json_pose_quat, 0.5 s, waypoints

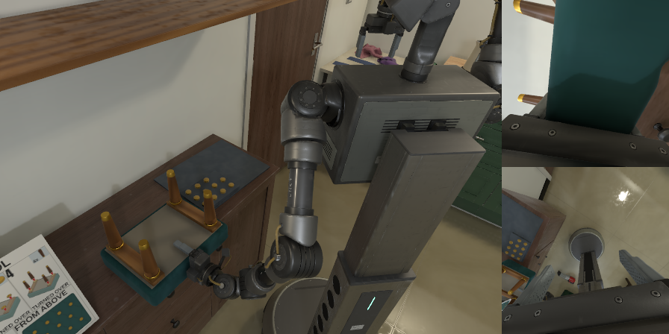R 381 -66 581, 0 0 -100, 0 -100 0, 110. L 19 613 50, 70 71 -6, -4 -5 -100, 75. Base. Camera -652 525 970, 76 -14 -64, -13 -99 6
{"right": {"position": [0.381, -0.066, 0.581], "rotation": [0.001, 1.000, 0.000, -0.001], "gripper": 0.110}, "left": {"position": [0.019, 0.613, 0.050], "rotation": [0.632, -0.675, 0.276, -0.262], "gripper": 0.075}, "base": [0.000, 0.000, 0.000]}

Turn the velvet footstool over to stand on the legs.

{"right": {"position": [0.381, -0.070, 0.581], "rotation": [0.000, 1.000, 0.000, 0.000]}, "left": {"position": [0.029, 0.634, 0.175], "rotation": [0.675, -0.617, 0.209, -0.345], "gripper": 0.065}}
